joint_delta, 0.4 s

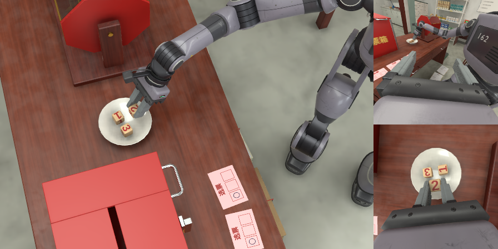R joints 29 55 -1 70 -138 76 13, 505 -644 830, 44 -25 -86, -49 -87 0, 27. L joints 49 26 -18 90 121 -90 127, 435 105 1062, -26 -96 -14, -96 27 -5, 94. Torso joints 305. Camera 1105 -248 2222, -40 -16 -90, -46 89 4

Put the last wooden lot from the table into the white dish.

R503482486462488463494490
